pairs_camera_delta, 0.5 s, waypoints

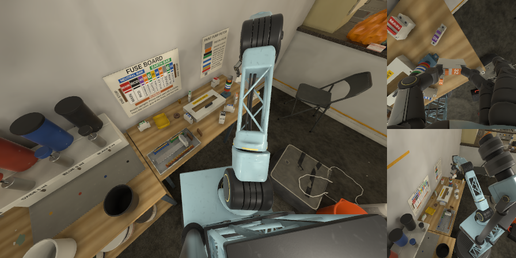R 374 -421 981, 2 55 84, 100 -2 -2, 37, tips 0 -30 175, 30 100 174, 0 30 178, -30 100 174. Camera 757, 0 -55 -83

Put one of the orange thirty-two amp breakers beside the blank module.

position x=-53 y=+43 z=-99 rotation rx=-0.1 ry=-10.7 rz=-16.3 grip=-15 thumb thumb_x=+0 thumb_y=+36 thumb_z=-17 index index_x=+0 index_y=-5 index_z=+2 middle middle_x=+0 middle_y=-58 middle_z=-34 ring ring_x=+0 ring_y=-6 ring_z=+2
